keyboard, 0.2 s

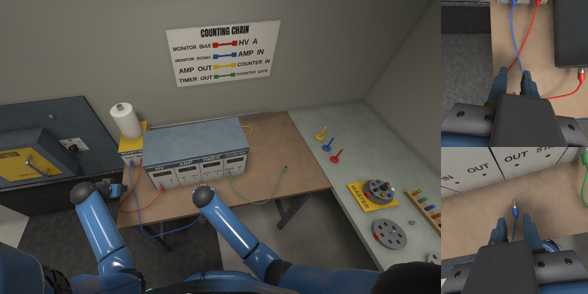R -76 809 371, -7 89 46, 99 0 14, 28. L -440 772 380, 0 86 51, 100 0 -1, 26. Base. Head 0 52. Camera 876, -1 79 62, 100 1 0

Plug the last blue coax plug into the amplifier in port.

R> f2
